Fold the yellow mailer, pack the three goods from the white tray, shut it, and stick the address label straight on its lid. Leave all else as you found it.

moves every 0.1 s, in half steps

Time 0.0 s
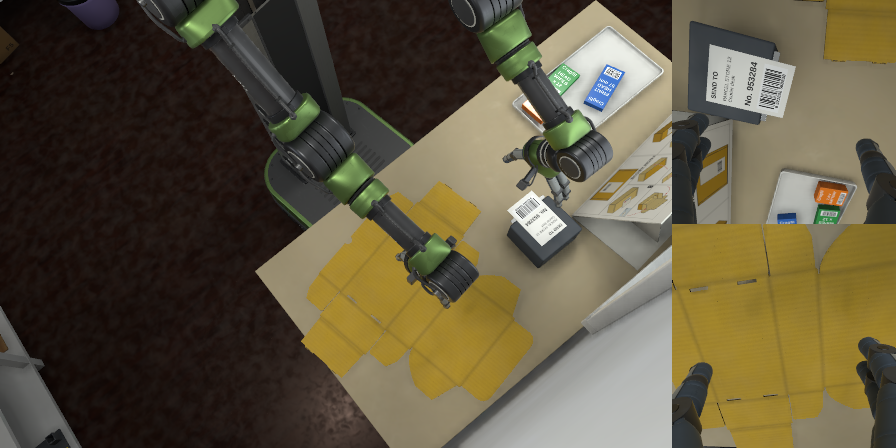C570 R502847330500600500572500430126t500425646i512574647m488574647e456760375 L564836382500600500428500570126t500575645i512426647m488426647e533739433

R497496503 L496494507
B497498499
B488493495
B476487490
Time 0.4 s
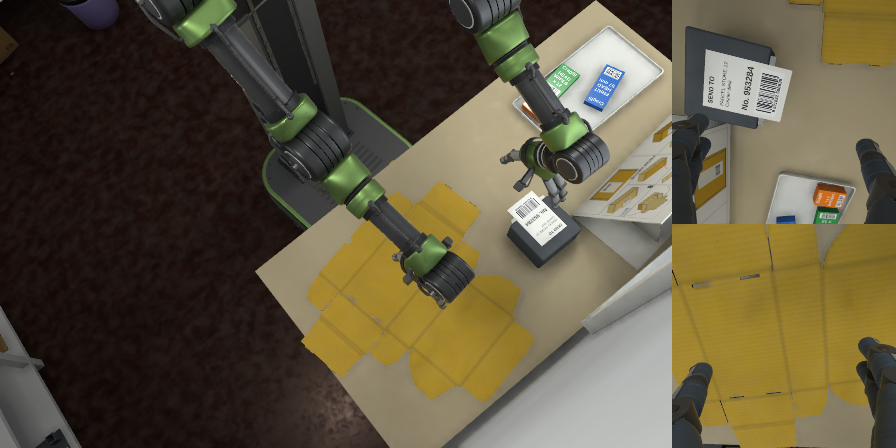C570 R498847330499600500571501430126t500425646i512574647m488574647e453761375 L561837381499600500429500570126t500575645i512426647m488426647e530738433

L485490508 B464482486
B455477483
B449473480
B446471479
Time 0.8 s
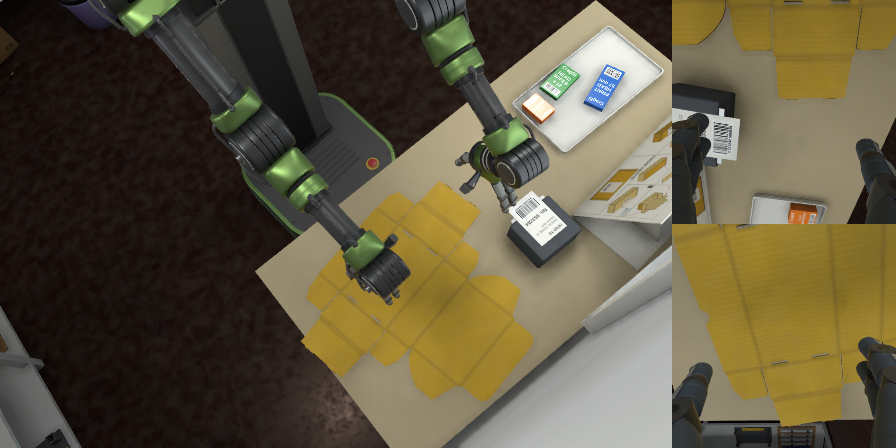C570 R466846334500600500567500426126t500425646i512574647m488574647e427762382 L533836381500600500433500574126t500575645i512426647m488426647e508738434

B446472479
B449474480
R506500502 B455477482
B463481485
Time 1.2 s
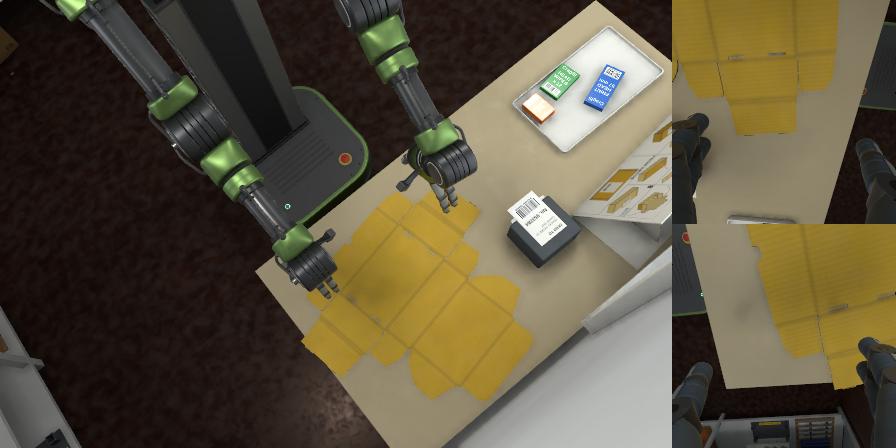C570 R435846340500600500563500422126t500425646i512574647m488574647e398760388 L503835383500600500437500578126t500575645i512426647m488426647e481738437

B473486489
B484491493
hold
hold
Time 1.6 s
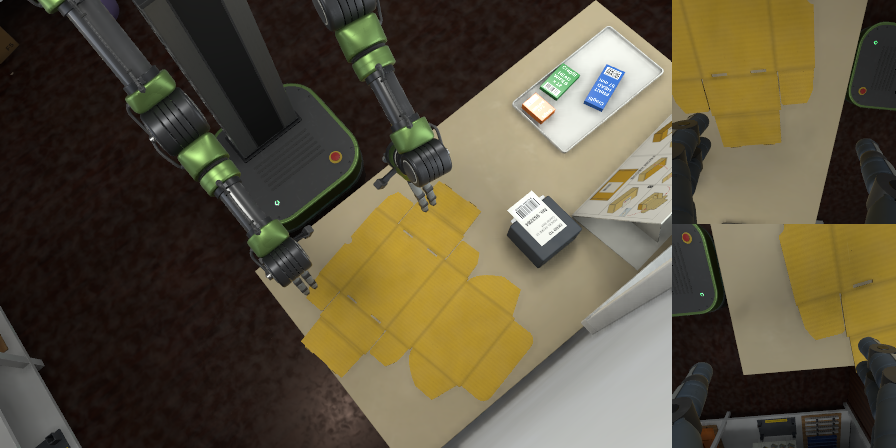C570 R426846341500600500561500421126t500425646i512574647m488574647e388759391 L495835384501600500439501579126t500575645i512426647m488426647e472738438

hold
hold
hold
hold
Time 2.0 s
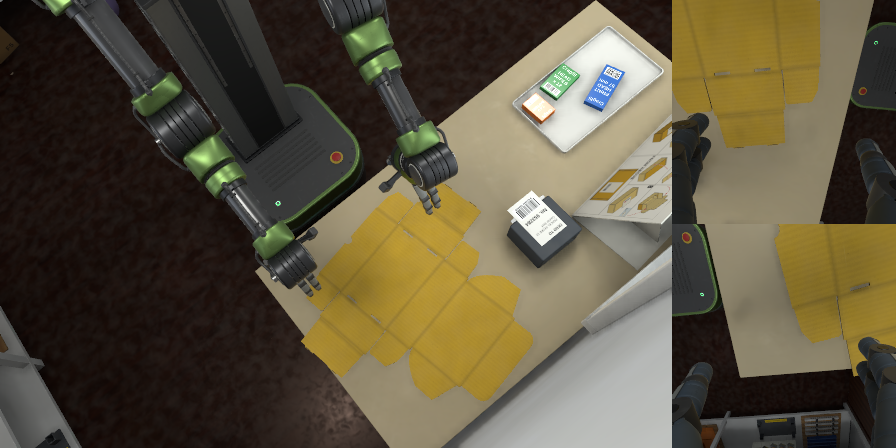C570 R427847341500600500561500421126t500425646i512574647m488574647e388760392 L497836383500600500439500579126t500575645i512426647m488426647e472738438

hold
hold
hold
hold
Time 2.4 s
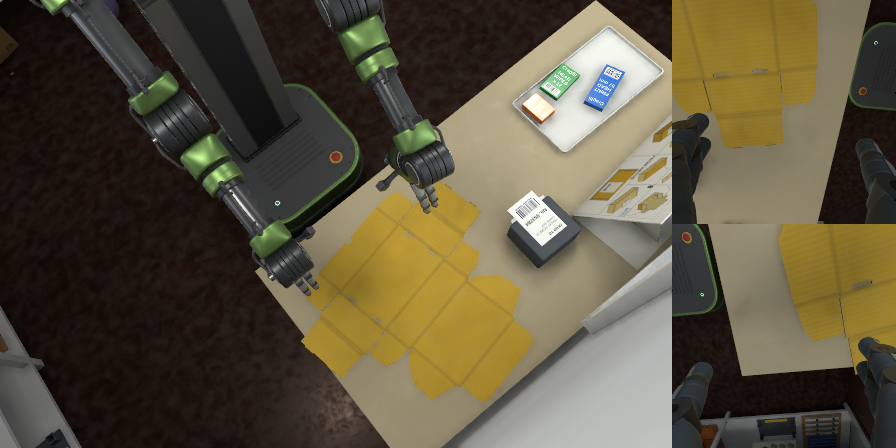C570 R426847341500600500561500421126t500425646i512574647m488574647e388760392 L496836384500600500439500579126t500575645i512426647m488426647e472738438

hold
hold
R505496503498488496500 L502490497492510494500t500493500i500507500m500507500e486548524
R514494500497474493500 L508484484485518490500t500488500i500512500m500512500e476570537
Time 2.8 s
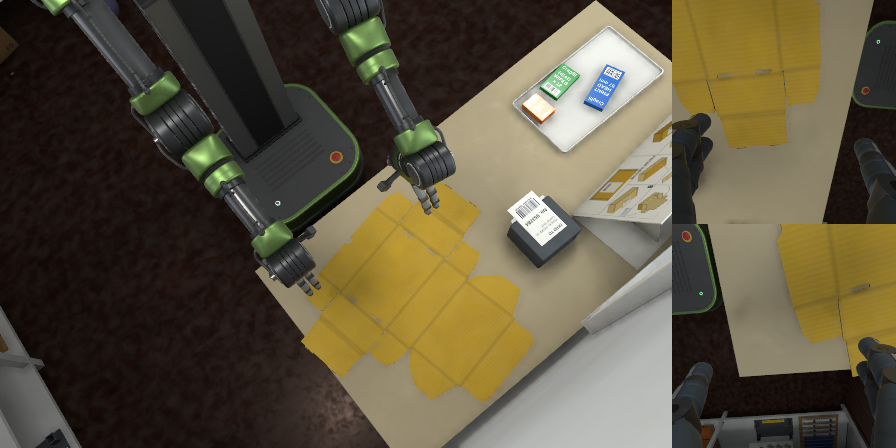C570 R428847341501600500565499424126t500425646i512574647m488574647e388760392 L497835382502600497441503581125t500572646i512430647m488430647e471741439

R521494497496466492500 L514482478479524488500t500488500i500512500m500512500
R528492497497456491500 L517486478477528487500t500489500i500511500m500511500
R539488495495442489500 L517494482477536485500t500489500i500511500m500511500
R547484495494428487500 L507506497477548480500t500489500i500511500m500511500
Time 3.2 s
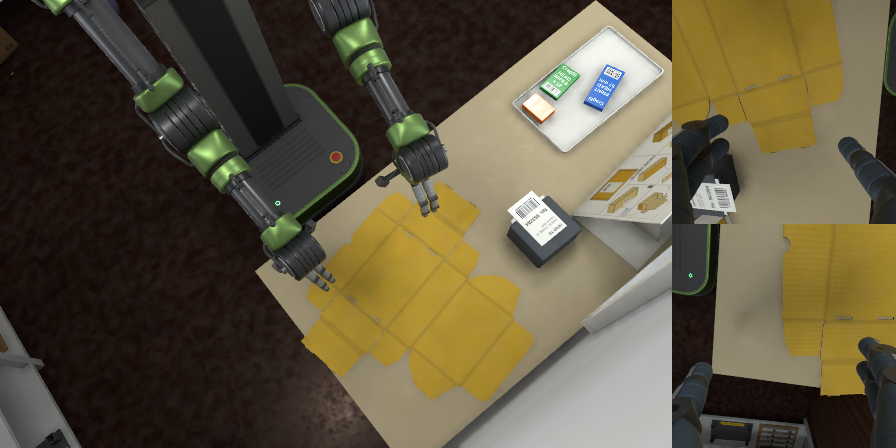C570 R434845340508600499584493447126t500425646i512574647m488574647e390760393 L500834378508598483459519589095t500557646i512445647m488445647e466754447

R548478496494420487500 L492518519480558475500t500489500i500511500m500511500
R546474499497418491500 L477524538488566471500t500489500i500511500m500511500
R547468502496418492500 L466518552494568465500t500489500i500511500m500511500
R546466504497418493500 L459508555499570458500t500489500i500511500m500511500
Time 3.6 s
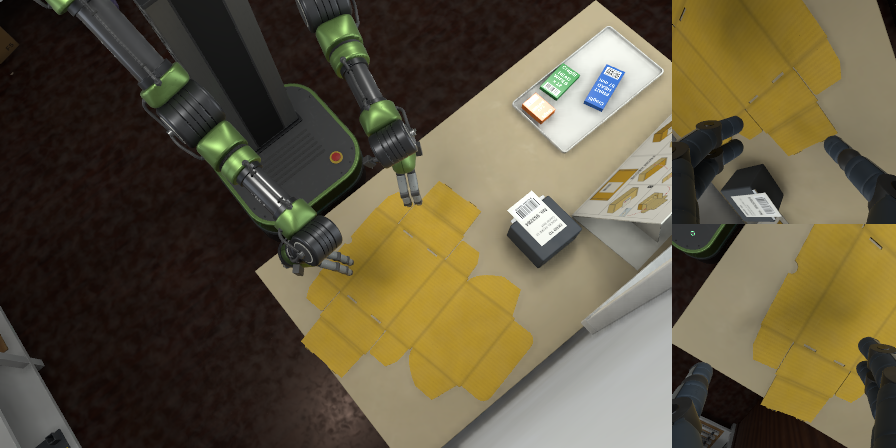C570 R443841339514599502599486496126t500425646i512574647m488574647e393760396 L496837384516594471502529596070t500544646i512457647m488457647e456770461

R546466504496418495500 L453502553503568456500t500489500i500512500m500512500
R546464504495418497500 L451496552508568452500t500488500i500512500m500512500
R547464502495418497500 L450494551509566451500t500497499i500502499m500502499
R546464504496418499500 L450492551509566451500t500489498i500508499m500508499
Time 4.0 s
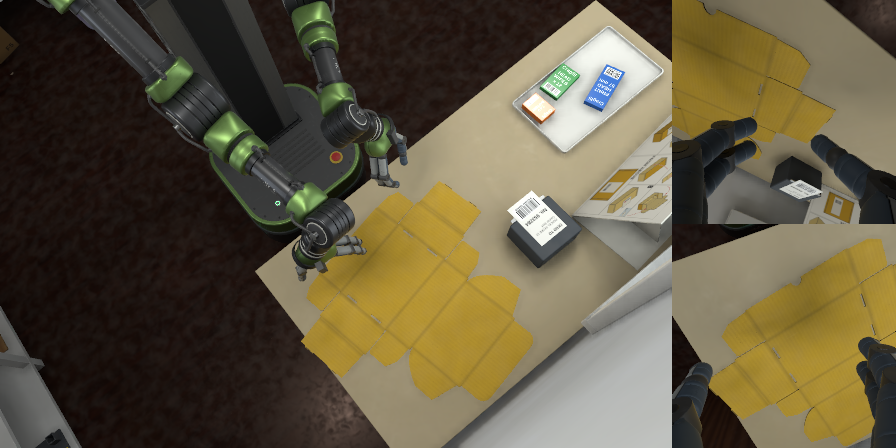C570 R452835339514599508588484546126t500425646i512574647m488574647e396761400 L488837393529589464550518585049t500533646i512467647m488467647e443781480

R546464504496418499500 L449490552509564451500t500498500i500502500m500502500
R546464506493418500500 L450490553510566452500t500489498i500509499m500509499
R546464506493418500500 L450490553510566452500t500500501i500502500m500502500
R544464505490418501500 L450488553512566453500t500494499i500505499m500505499
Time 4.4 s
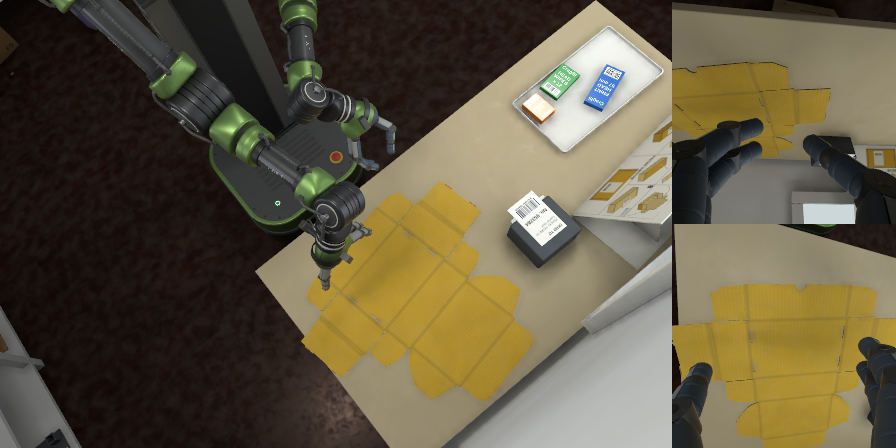C570 R460828340508599510553487584126t500425646i512574647m488574647e398761403 L479835402538581456582492557036t500526645i512473646m488473646e435787500

R544464505489418502500 L450486553512566453500t500503501i500499501m500499501
R544464505488418504500 L450486553512566453500
R546464506488418504500 L449486555514566454500
R544464505486424503500 L446486556515566452500i500499500m500499500
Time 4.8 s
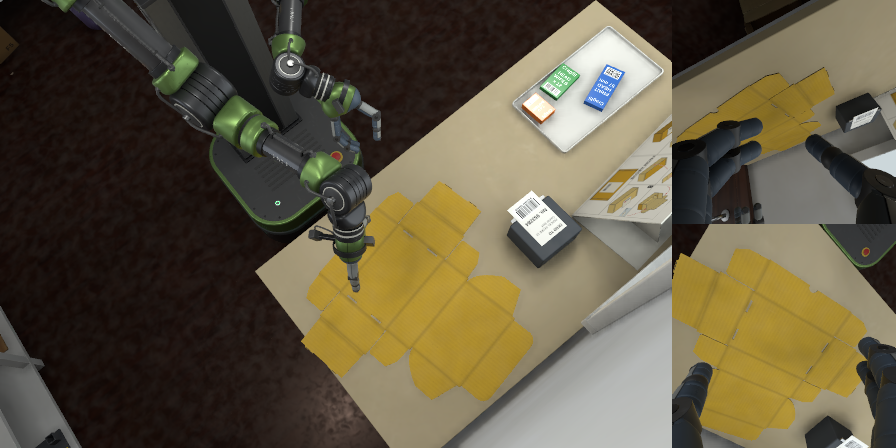C570 R468823340503600506511493599126t500425646i512574647m488574647e399762406 L471832410541574447591466523039t500528645i512473647m488473647e434787522

R538468504486432503500 L444486556515566452500
R528476504489450502500 L436484556517562449500
L429484556518558444500
R503496502498490499500 L418484556518552440500
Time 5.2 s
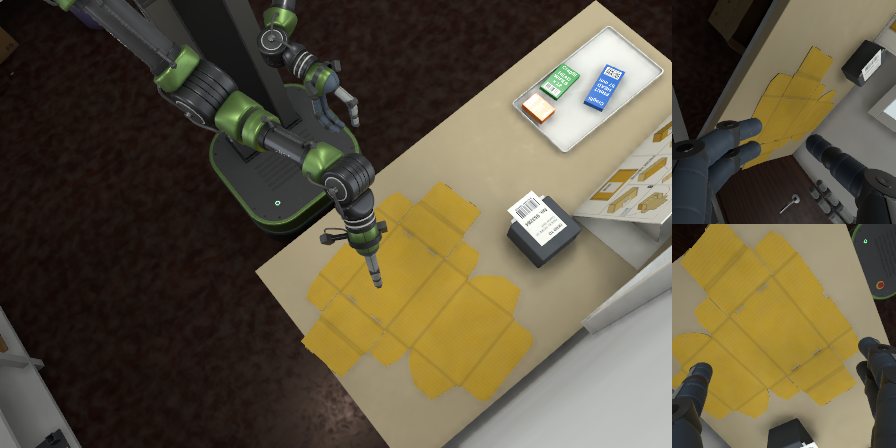C570 R474818341500600500477500597126t500425646i512574647m488574647e399763408 L459829422542566438573435480040t500529645i512472647m488472647e440783540

L406484555514544435500
L406484551511534436500
L415488542507526442500
L438492529504516457500
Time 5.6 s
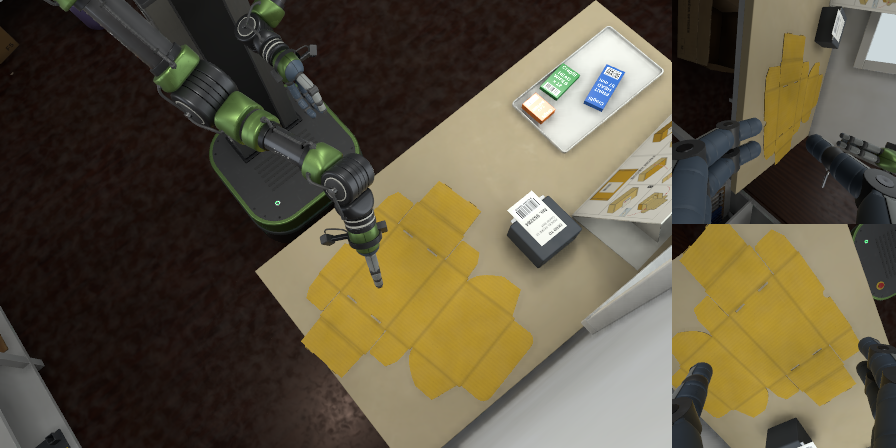C570 R474819341500600500476500597126t500425646i512574647m488574647e399763408 L443826430551553432537415462040t500529645i512472647m488472647e454781541

L464496515501508477500
hold
hold
hold
hold
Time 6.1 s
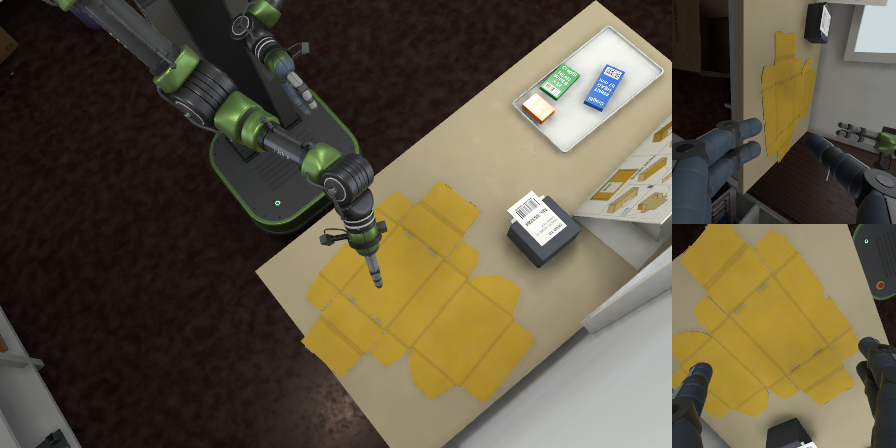C570 R474819341500600500476500597126t500425646i512574647m488574647e398763408 L440826431553550432531413461040t500529645i512472647m488472647e456781538

hold
R497496501
R494496501 L496500502
hold
hold
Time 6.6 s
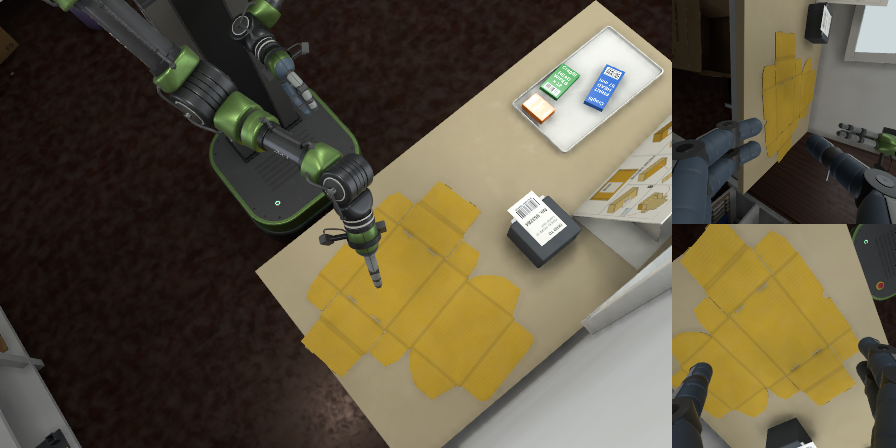C570 R473818341500600500476500597126t500425646i512574647m488574647e398764408 L440826431553550432531413461040t500529645i512472647m488472647e456781538

L497498501
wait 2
R499502502 L497502501
R499510502e503508499 L497510501e497512501
R499522502e503522499 L497524501e499524502
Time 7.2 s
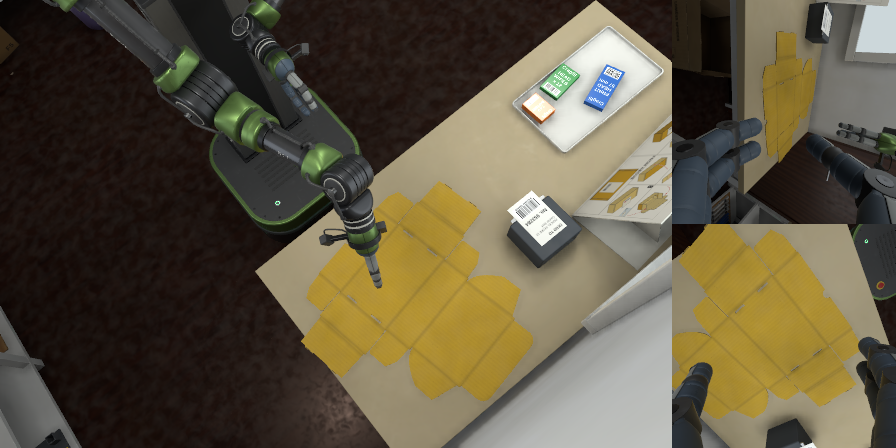C570 R473820341500600500476500597126t500425646i512574647m488574647e398764408 L440827431553550432531413461040t500529645i512472647m488472647e456782537

R496536502e501538498 L499538502e499540502
R497548501e501544498 L499548502e497546501
R497556501e501546498 L499556502e497550498
R497556501e503546499 L497558501e497550498
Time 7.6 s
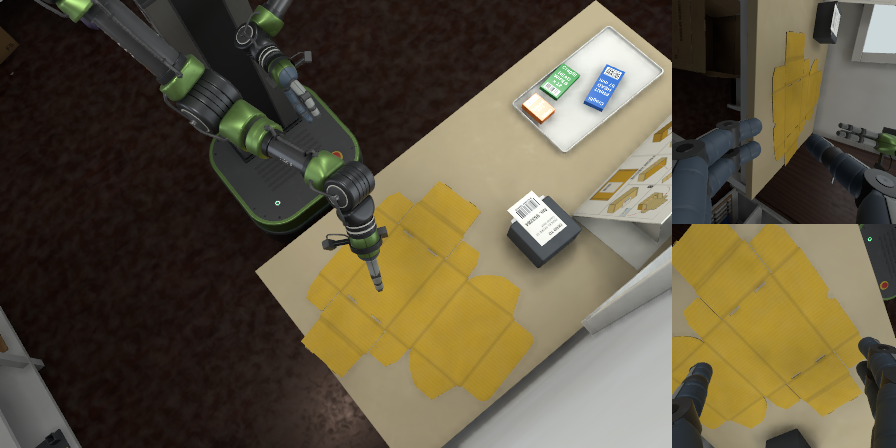C570 R473829341500600500476500597126t500425646i512574647m488574647e398772408 L440836431553550432531413461040t500529645i512472647m488472647e456789537

R497552501e503546499 L497554501e498550499
R496550502e503548499 L497548501e497550501
R499544502e503548499 L497544501e499548502
R499544502e503548499 L499546502e499548502
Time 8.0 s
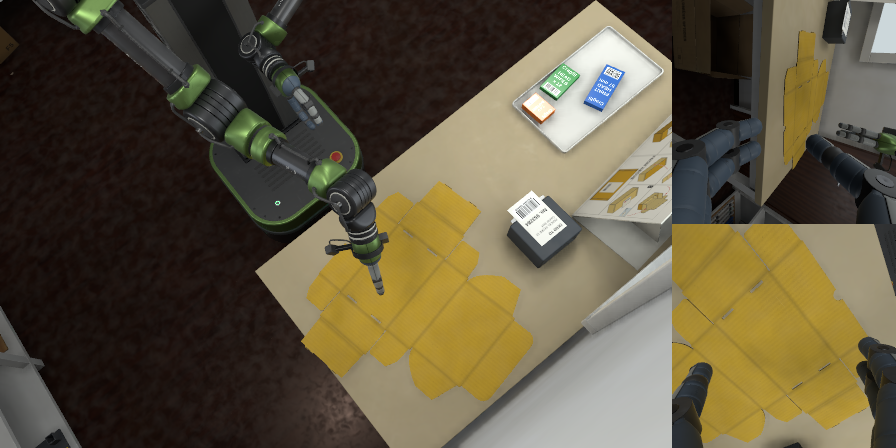C570 R473838341500600500476500597126t500425646i512574647m488574647e398781408 L440846431553550432531413461040t500529645i512472647m488472647e456798537

R499546502e503546499 L499548502e499548502
R497546501e501546498 L499546502e499548502
R497546501e501546498 L497544501e499548502
R497548501e501546498 L497548501e500548500
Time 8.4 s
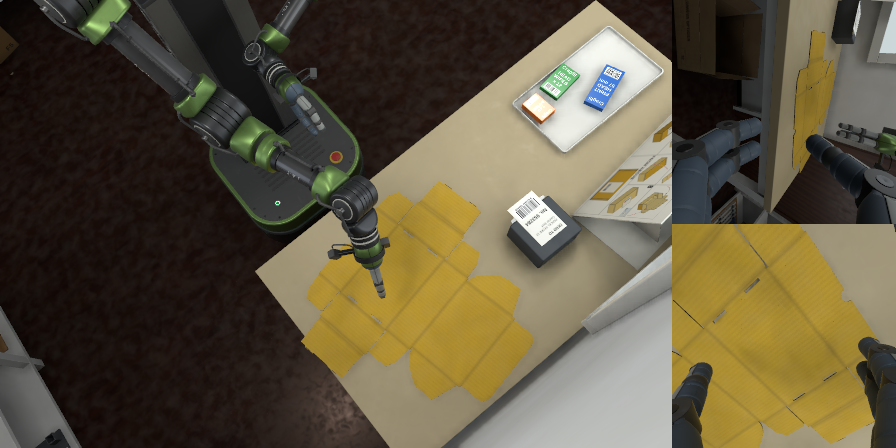C570 R473847341500600500476500597126t500425646i512574647m488574647e398789408 L440854431553550432531413461040t500529645i512472647m488472647e456807537

R497546501e503546499 L497548501e500548500
R497546501e503546499 L497546501e499548502
R499544502e503546499 L497544501e499548502
R499546502e503546499 L499546502e499548502
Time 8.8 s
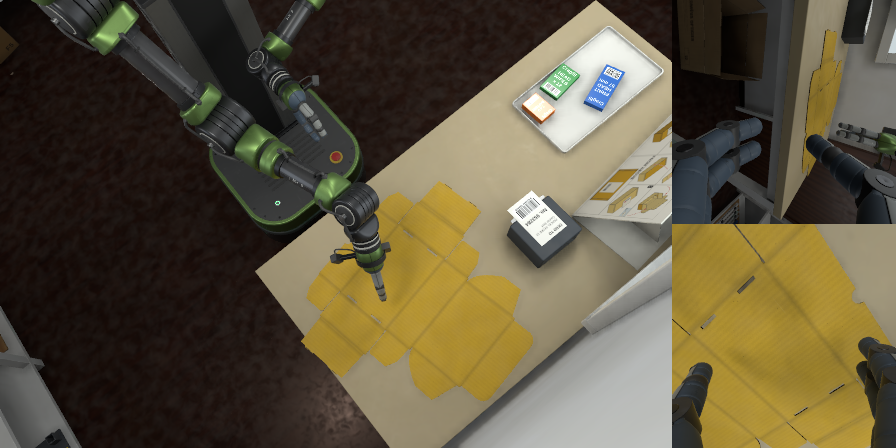C570 R473856341500600500476500597126t500425646i512574647m488574647e398798408 L440863431553550432531413461040t500529645i512472647m488472647e456816537

R499542502e503546499 L499544502e501548503
R497532501e501546498 L499534502e502546504
R497518501e501532498 L497518501e502532504
hold
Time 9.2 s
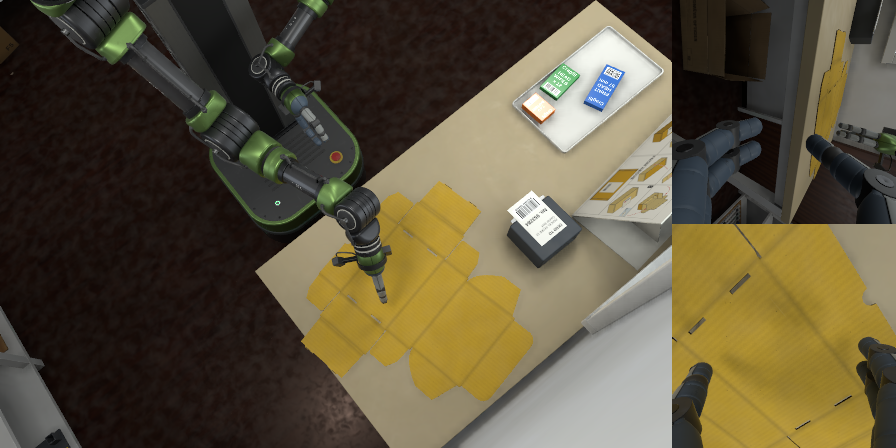C570 R473861341500600500476500597126t500425646i512574647m488574647e398806408 L440869431553550432531413461040t500529645i512472647m488472647e456824538

hold
hold
L499502502
hold
hold
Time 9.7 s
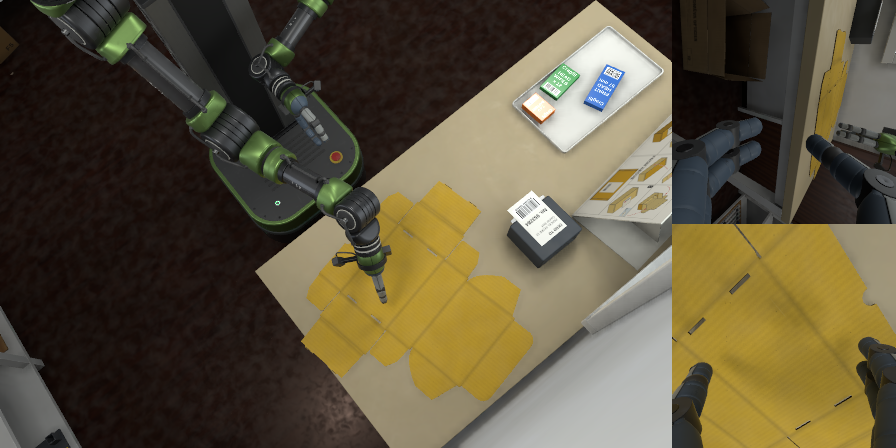C570 R473861341500600500476500597126t500425646i512574647m488574647e398807408 L440869431553550432531413461040t500529645i512472647m488472647e456824538

R498514499
R499540494
R497556493
R497554493
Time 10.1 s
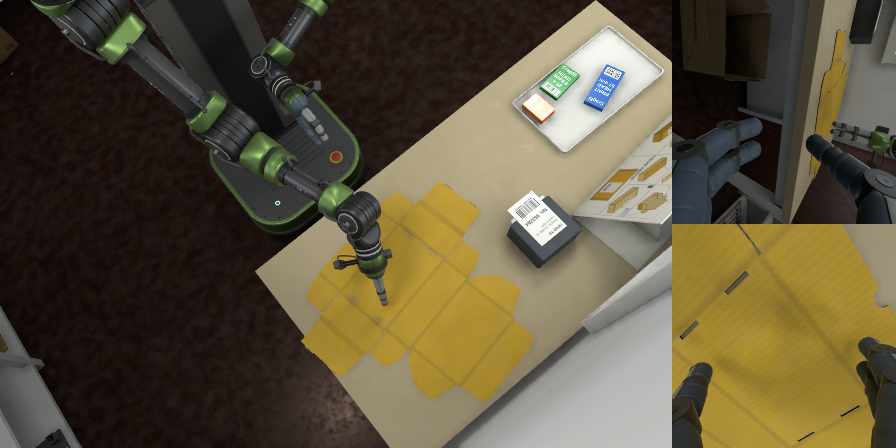C570 R473867340500600500476500597126t500425646i512574647m488574647e399806407 L440869431553550432531413461040t500529645i512472647m488472647e456824538

R498544496
R498536499
R497526501
hold
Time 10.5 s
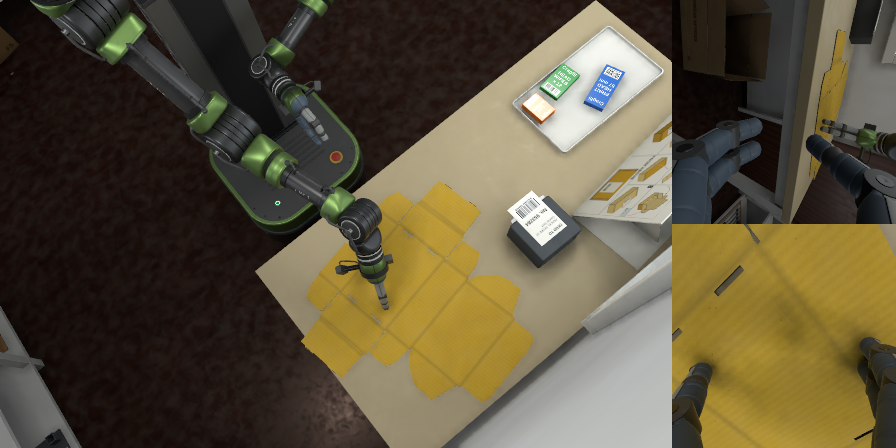C570 R473874339500600500476500597126t500425646i512575646m488575646e400805406 L440869431553550432531413461040t500529645i512472647m488472647e456824538

hold
hold
R485510526500502500500
R476510551500506500500
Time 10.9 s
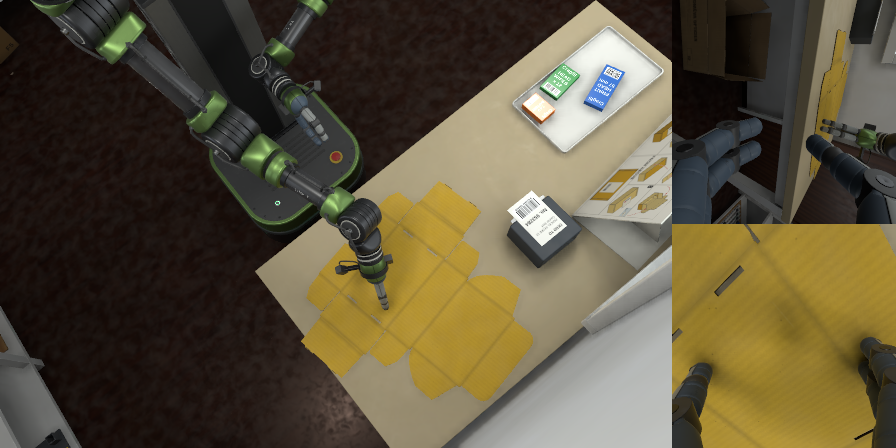C570 R473874340501600500476500597126t500424645i512574646m488574646e399805407 L440869431553550432531413461040t500529645i512472647m488472647e456824538

R464512577499508502500i500499500m500499500
R457510587499508502500i500499501
R454510592499508502500t500502501
R454510592499510502500m500500501
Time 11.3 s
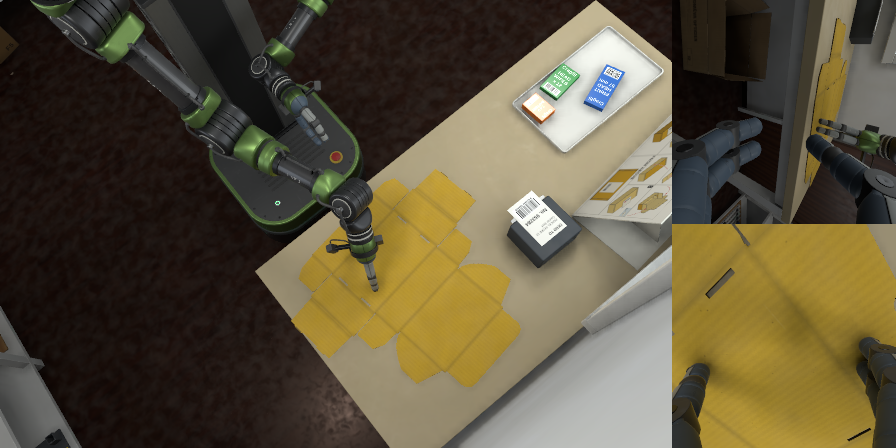C570 R467874353500600500481500598126t500423645i512574647m488573646e391815416 L440869431553550432531413461040t500529645i512472647m488472647e456824538

R457512591499510502500t500503501
R457512591499508502500i500499500
R455512593499508502500
R455512593499508502500t500503502
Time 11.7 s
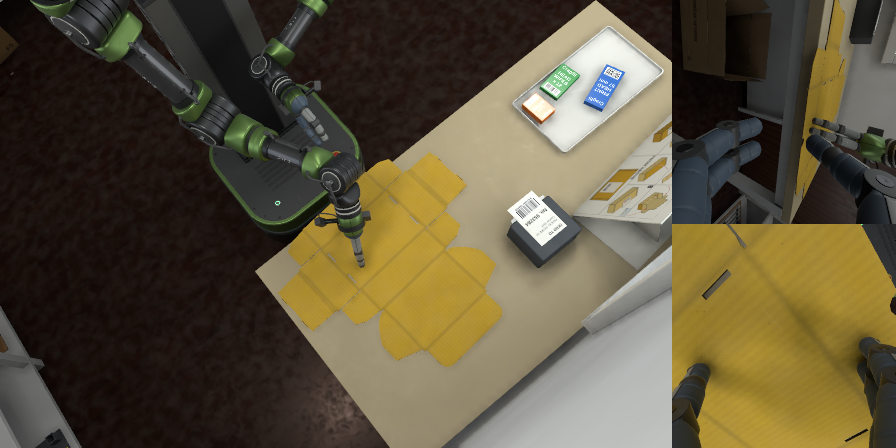C570 R460874369500600500487500599126t500424645i512574647m488574647e382822426 L440869431553550432531413461040t500529645i512472647m488472647e456824538

R454512592499510502500t500504502
R455512590497510501500
R457512587499508502500m500499500
R461510577499506502500t500505502
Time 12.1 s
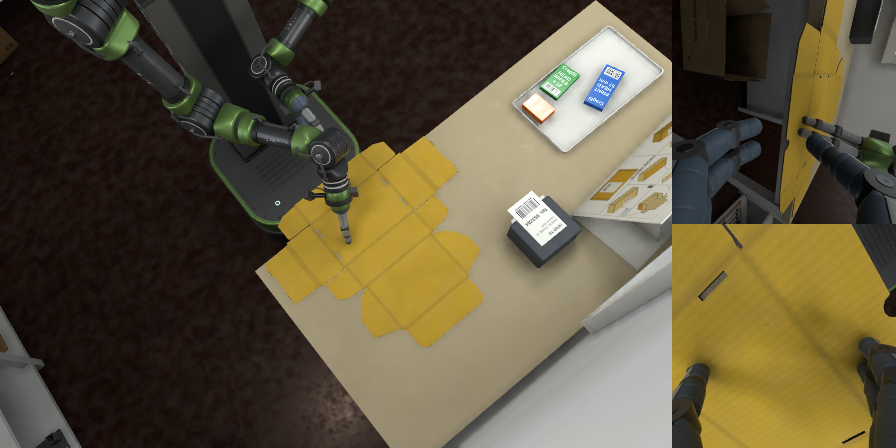C570 R453874384501600499493501600126t500423645i512574647m488574647e372827434 L440869431553550432531413461040t500529645i512472647m488472647e456824538

R472508553
R483504529502502501500
R492486512t500507503m500499500
R496464502504502501500
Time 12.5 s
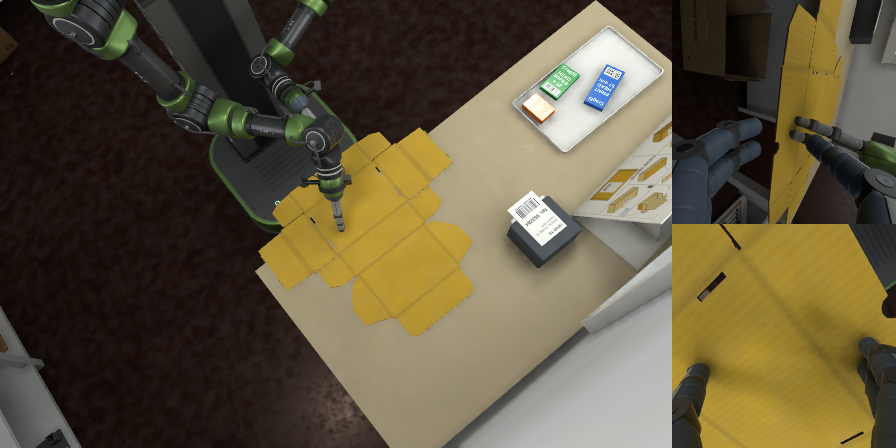C570 R450873391501600500495500600126t500425646i512574647m488574647e368828437 L440869431553550432531413461040t500529645i512472647m488472647e456824538

R498452489512512493500
R500448474520522484500t500499499m500501500
R502456461532534478500t500496498i500501500
R501462451540542472500
